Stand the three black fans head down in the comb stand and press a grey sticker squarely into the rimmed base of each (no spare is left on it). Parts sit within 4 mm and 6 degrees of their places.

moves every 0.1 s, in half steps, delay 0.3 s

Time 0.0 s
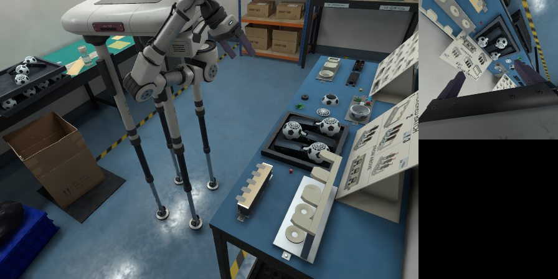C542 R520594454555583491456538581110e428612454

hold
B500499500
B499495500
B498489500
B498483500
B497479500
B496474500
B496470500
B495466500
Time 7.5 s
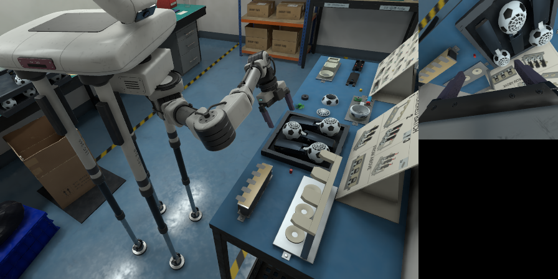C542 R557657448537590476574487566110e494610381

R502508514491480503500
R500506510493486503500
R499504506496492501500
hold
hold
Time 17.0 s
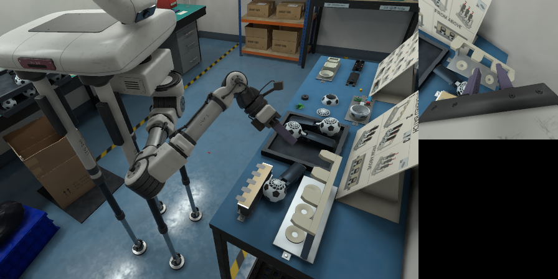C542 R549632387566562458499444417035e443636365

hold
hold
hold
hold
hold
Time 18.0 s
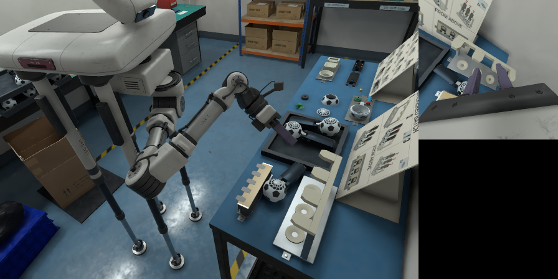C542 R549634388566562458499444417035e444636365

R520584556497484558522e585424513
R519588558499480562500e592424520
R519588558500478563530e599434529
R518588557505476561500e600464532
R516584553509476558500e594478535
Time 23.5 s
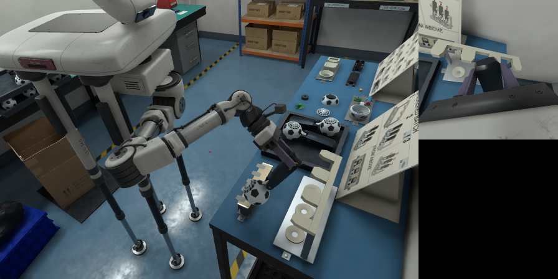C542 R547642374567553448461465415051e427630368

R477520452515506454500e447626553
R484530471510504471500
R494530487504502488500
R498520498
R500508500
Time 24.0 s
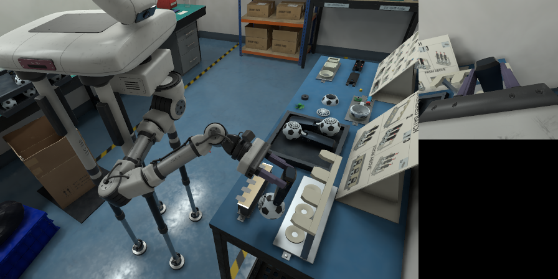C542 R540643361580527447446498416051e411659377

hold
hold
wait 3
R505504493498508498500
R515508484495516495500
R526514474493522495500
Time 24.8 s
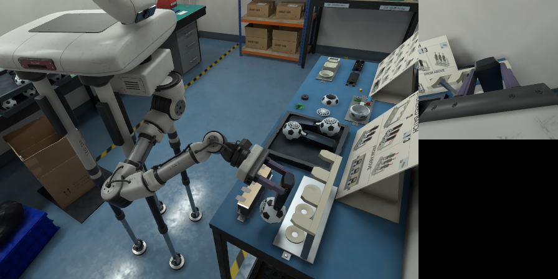C542 R540647360581526447445499416051e410667381

R533514467492526497500
R541512468494518497500e561512483
R545508470e547500485
R536508475e532498491
R527512482500500500500e523502495
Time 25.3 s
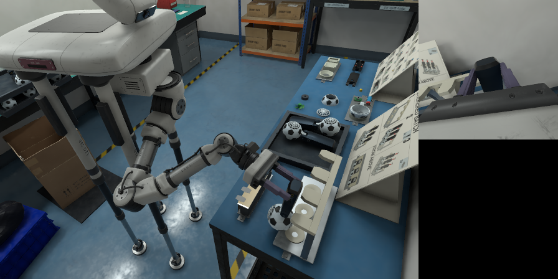C542 R546649354572520433432497426051e423673378

R518514491e514504500
R511512494500500500515e508506501
R505508497e504506503
Re500502500
hold
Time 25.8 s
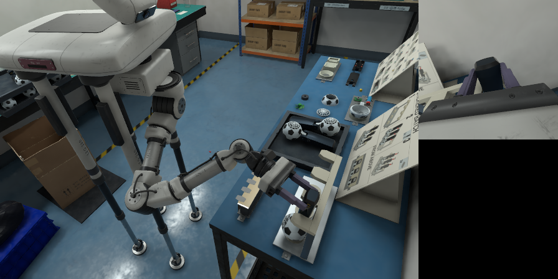C542 R554652349571520432431497427051e428673376

hold
hold
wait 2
R488496510
R476492523
R462486535500500502500e475494506
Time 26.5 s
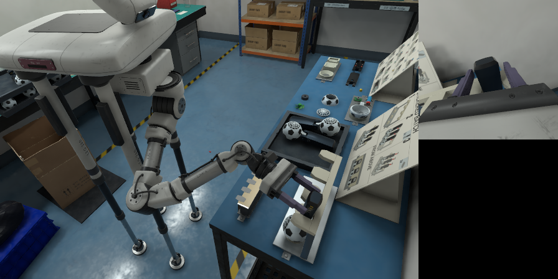C542 R554653348571520432431497427066e429674376

R458478538497500508500e472478498
R474474526488494528500e482430475
R493476507480488550500e494384459
R503482496476482561500e500360460
R505490495476478563500
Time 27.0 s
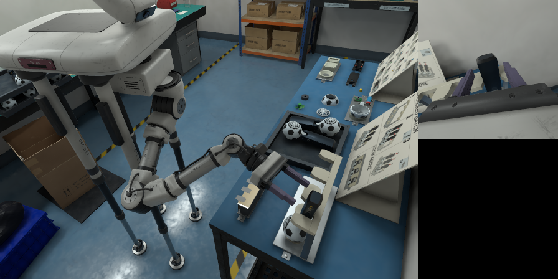C542 R547650355570521432431494427066e424672377

R505492497476476561500
R505494497478472561500
R505496497481470560500
R505494495481468558500e514398504
R505494495481464558500
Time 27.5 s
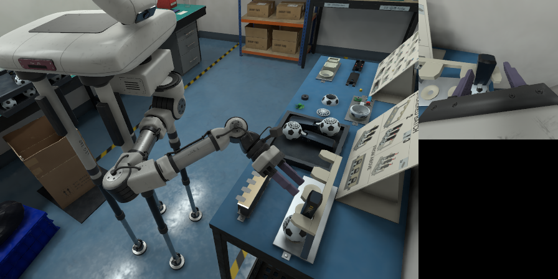C542 R547645355564545437464446424066e424634369

R505496495483460556500
R505498495486458554500
R505496493488456553500
R505496493490454551500
R507496493490452549500
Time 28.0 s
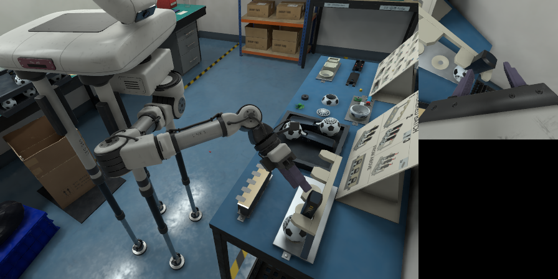C542 R548644354554565446516429431066e428615370

R507498495493450547500
R507496495493448545500e545494497
R507496493495446544500e548512491
R507498493498444542500
R507500495502442541500
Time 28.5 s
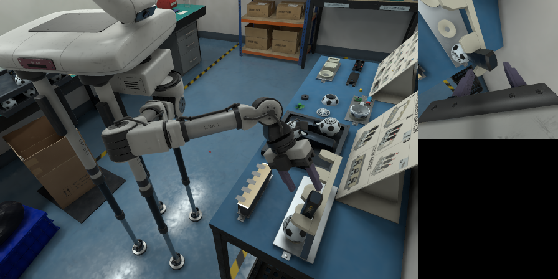C542 R550643353539583460571445457066e437605371

R505498495502440539500
R505498495505440535500
R507498495509440534500e554498504
R507500495511438532500
R507500495512438528500e555492510
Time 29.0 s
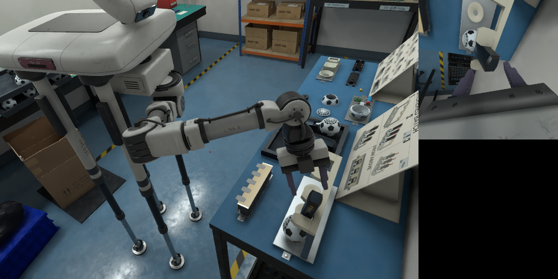C542 R552642351522594475598478503066e451606370

R507502495514438526500
R507498495517438523500e559498513
R509502493517444519500
R509502493516452517500
R509508493512464512500
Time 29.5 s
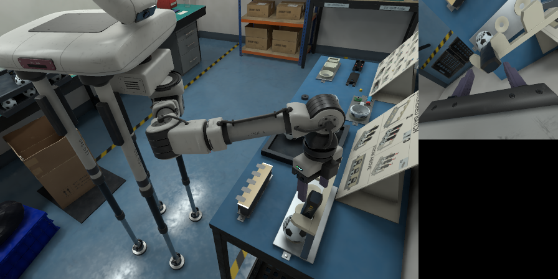C542 R553642350503600493583501555066e466606372

R509508493509478507500
R505504495504490503500
hold
hold
R500500500500500500500
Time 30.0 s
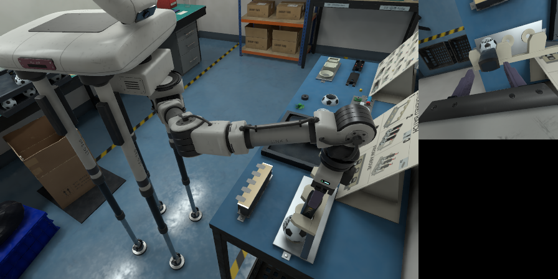C542 R556643348490599506555501583066e480609375

hold
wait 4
R497512504
R497522506500500498500
R497530506
R497530506500500498500
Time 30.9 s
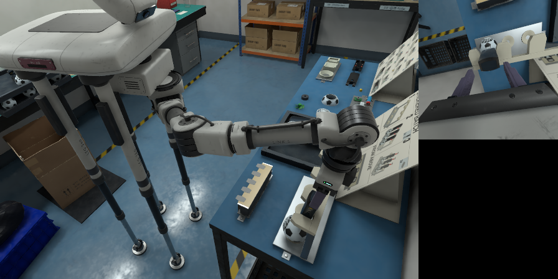C542 R556644348490599506554501584066e479609374

R497530504e485508494
R498530502
R498526502
R498522502
R498512502
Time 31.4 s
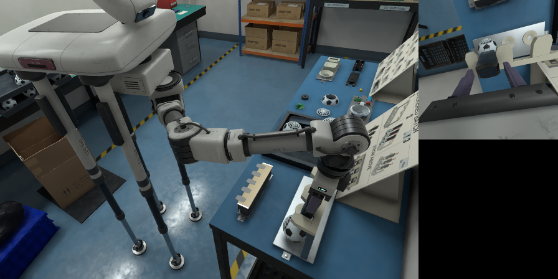C542 R555651349491599505555500584066e476612372

hold
R500500500
R500500500500500500469
hold
R500500500
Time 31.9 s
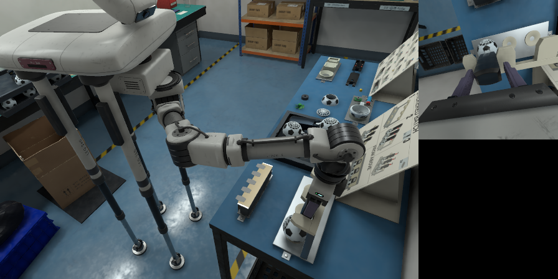C542 R555655350491599505554500584066e475614372

hold
hold
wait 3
R500490500
R495482503
R480482513
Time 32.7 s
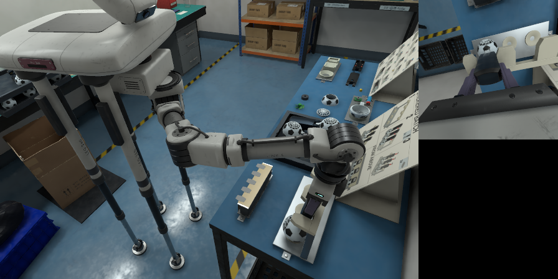C542 R555655350491599505555500584049e475614372

R464488523
R458490526500502500500e449490490
R456492526500506500500e449488492
R456490524500516502500e452488495
R461488518498530502500e458488498
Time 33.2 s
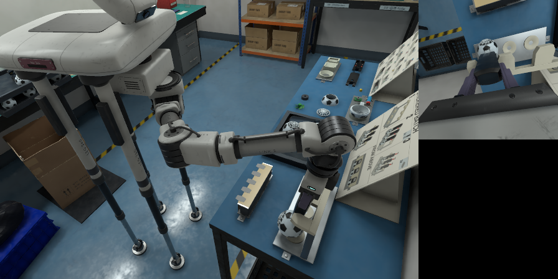C542 R550652353491599505555500584049e470613371

R474488510497546504500e476486500
R487492504495558503500e488486502
R496498501495564505500e495486503
R498500500493566505500
R500498500493566505500
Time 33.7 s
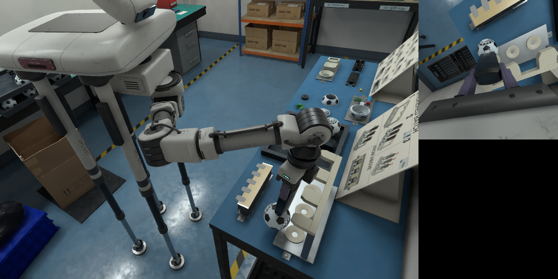C542 R540650358491599506575503566049e458610369

R500500500493568503500e497482506
R500500500493568503500
R500498500493568505500
R500498500493568505500e501480508
R500500500493566505500
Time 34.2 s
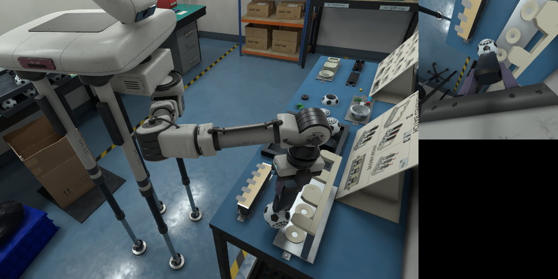C542 R540650358492599505600508503049e457605371

R500500500493566505500
R500498500493568505500e503484507
R498498500493568507500
R498498500493566509500e508478511
R500500502492566511500
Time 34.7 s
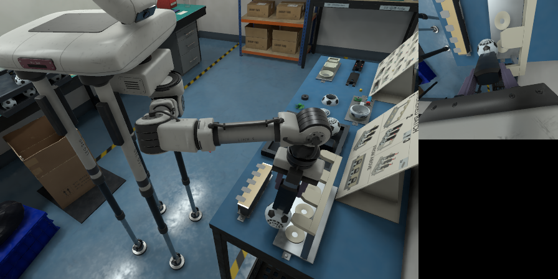C542 R540650358491599505586511450049e457602372

R498500500492568511500e512502500
R498498500492568511500
R498498500492566511500
R498498502492566511500
R498500502490566511500
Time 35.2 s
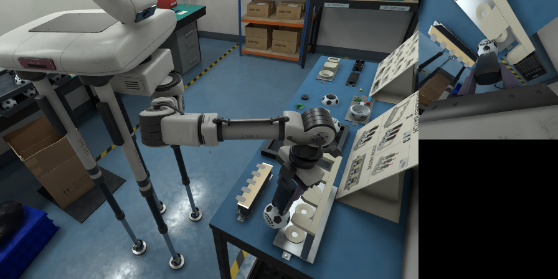C542 R540650358486599506538511408049e460598374

R498500502492566511500e513484510
R500498502492564511500
R500498502493556509500e508506499
R500498500495546507500
R498500500497534506500
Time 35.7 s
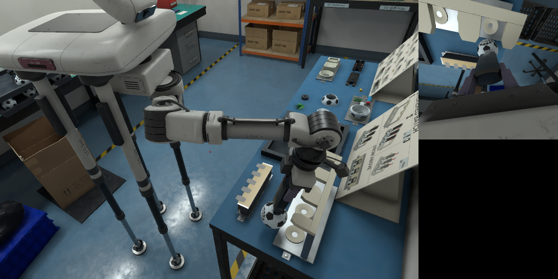C542 R539650358481598510478506403049e463596375

R500498500497522504500
R500498502498512502500
hold
R500500500
hold
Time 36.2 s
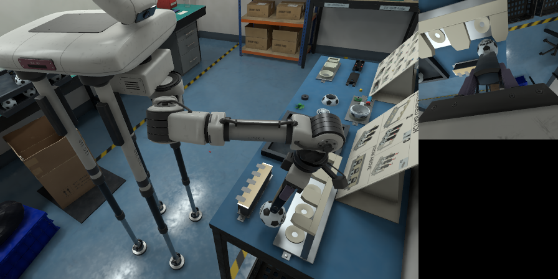C542 R539649358480597513447500415049e464597375

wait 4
R511502494
R524508488498502498500
R537512481
R544510476
R546508475498500500500
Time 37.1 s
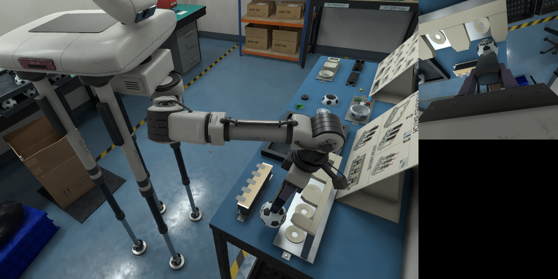C542 R540650358480597513446500416049e465597375

R544508474
R534510479
R522510485
R514512490
R509510493
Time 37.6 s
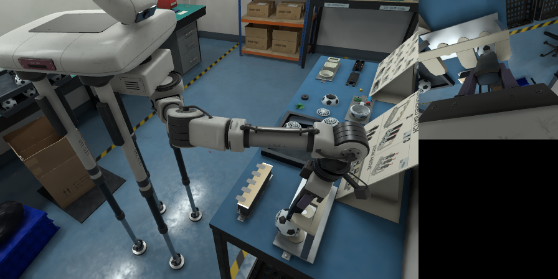C542 R551652352481597512445500416049e478603376

R505508497
R500506500500500498500
R495504503499500496500e480488497
R493502505495500491500
R491502505494500489500
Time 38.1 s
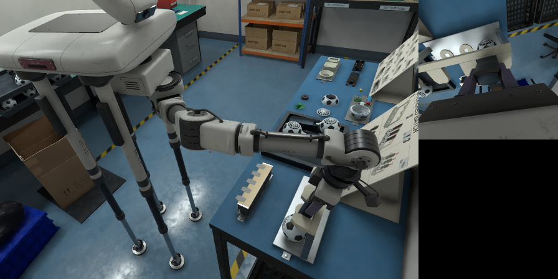C542 R555655349481598512445499416049e483606377

R491502505494500489500
R491502505493500491500
R493502507493500491500
R491504505493500491500
R491504505495500491500e465502491
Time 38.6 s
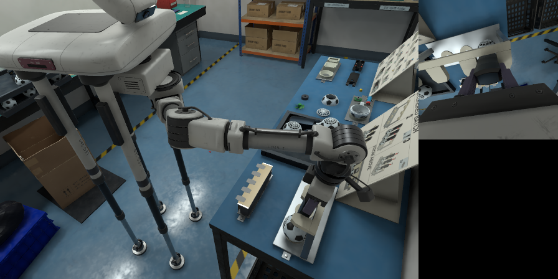C542 R553655350489599507445500416049e475603375

R495504503497500493500e477506492
Re491508495
R502500498502500500500
R505498497504500503500
R504496499e510510498
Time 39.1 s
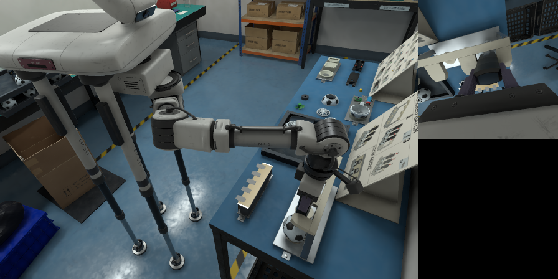C542 R551655351496600502445499416049e467601374

hold
R500498500
hold
hold
hold
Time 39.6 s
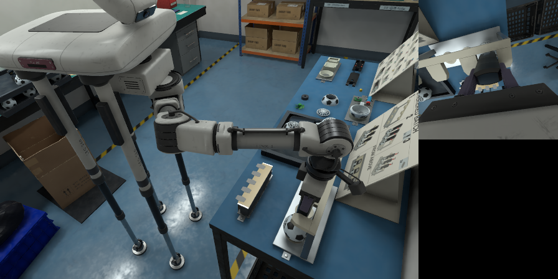C542 R552654351495600503445500416049e468603373

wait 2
R505500497503500507500
R509502493505500509500
R513504492506500511500
R511502492507500509517
R509502497503500507500
R502500498
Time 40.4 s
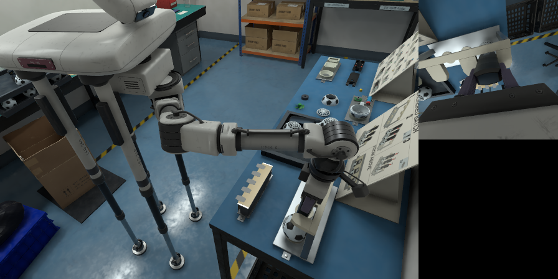C542 R553655350490599506445500416049e474605374

hold
hold
hold
hold
hold
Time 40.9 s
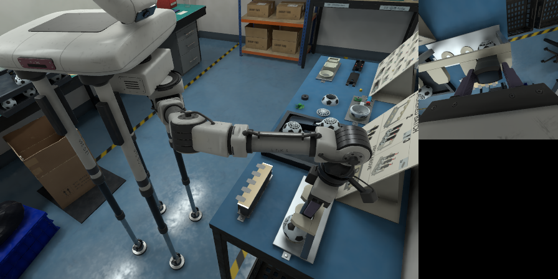C542 R554655349486599508445499416066e478606375

R502484498
R506464499
R512438504
R518426515e531470525
R533444552502498502500e534470529
R547474590e535478526
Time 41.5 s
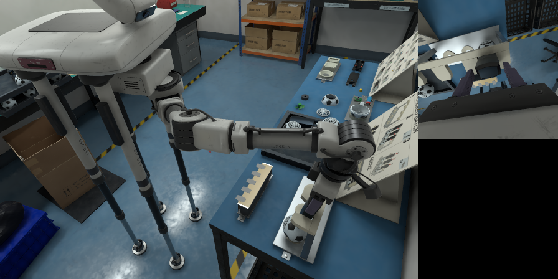C542 R556648349487599508445500416066e480604377

R554498609502498502500
R554508611502500502500
R552518611502500502500e539502520
R551522613502498502497e543502525
R552528611e547510525
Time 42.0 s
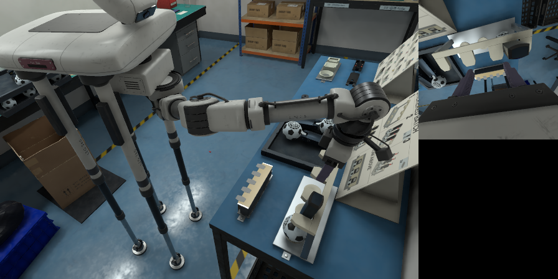C542 R568641371485598509446500416066e489600383

R552532611502500502500e550514530
R550534609502500502500e554516533
R550536609e555518537
R548542607502498500500e553522538
R549546605e558528543
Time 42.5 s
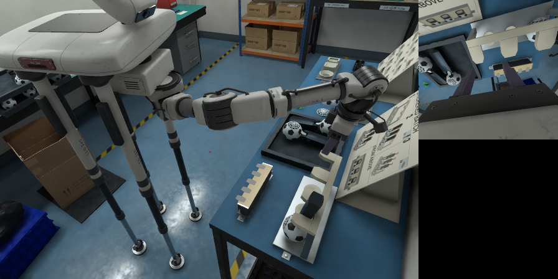C542 R582648401482598510447499415063e502602391

R549550603502500500500e561528550
R549554603e558530555
R548560598500500500500e556532559
R544564594
R540562583
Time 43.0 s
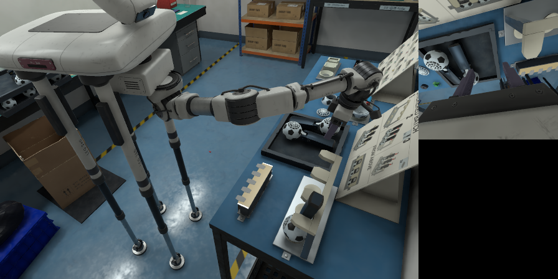C542 R594659426481598511447500415063e515608400

R532558570
R523544548
R514530528
R508516513
hold
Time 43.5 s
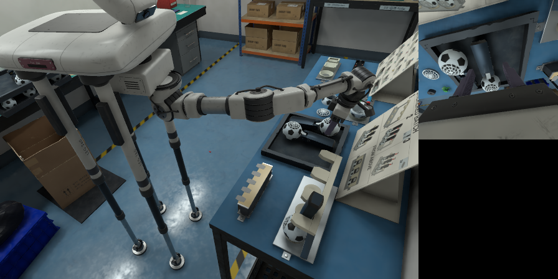C542 R605676449481598511447500415063e529619417

hold
hold
hold
hold
hold
hold
